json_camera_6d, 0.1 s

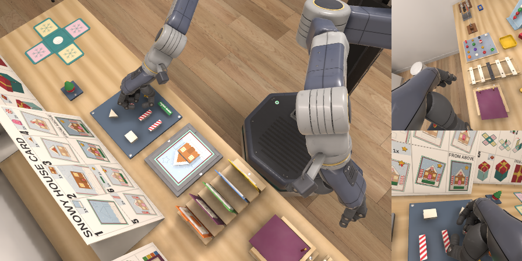R -170 -65 1003, 3 69 72, -99 10 -4, 10, tips 17 29 106, 18 64 107, 6 44 74, -10 40 66, -22 39 59. L 234 140 642, -19 48 86, -85 -52 10, 96, tips 15 12 123, 21 -106 124, 4 -106 125, -13 -107 122, -28 -104 102. Camera 922, -3 -43 -90
{"right": {"position": [-0.170, -0.065, 1.003], "rotation": [0.101, 0.714, -0.692, -0.994, 0.097, -0.045], "gripper": 0.010, "thumb": [0.017, 0.029, 0.106], "index": [0.018, 0.064, 0.107], "middle": [0.006, 0.044, 0.074], "ring": [-0.010, 0.040, 0.066], "little": [-0.022, 0.039, 0.059]}, "left": {"position": [0.234, 0.140, 0.642], "rotation": [-0.494, 0.711, -0.500, -0.849, -0.518, 0.103], "gripper": 0.096, "thumb": [0.015, 0.012, 0.123], "index": [0.021, -0.106, 0.124], "middle": [0.004, -0.106, 0.125], "ring": [-0.013, -0.107, 0.122], "little": [-0.028, -0.104, 0.102]}}

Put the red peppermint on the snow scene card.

{"right": {"position": [-0.186, -0.084, 1.022], "rotation": [-0.014, 0.686, -0.727, -1.000, 0.002, 0.022], "gripper": 0.010, "thumb": [0.017, 0.030, 0.105], "index": [0.017, 0.064, 0.108], "middle": [0.006, 0.044, 0.074], "ring": [-0.010, 0.040, 0.066], "little": [-0.022, 0.039, 0.059]}, "left": {"position": [0.234, 0.140, 0.642], "rotation": [-0.494, 0.711, -0.500, -0.849, -0.518, 0.103], "gripper": 0.096, "thumb": [0.015, 0.012, 0.123], "index": [0.021, -0.106, 0.124], "middle": [0.004, -0.106, 0.125], "ring": [-0.013, -0.107, 0.122], "little": [-0.028, -0.104, 0.102]}}
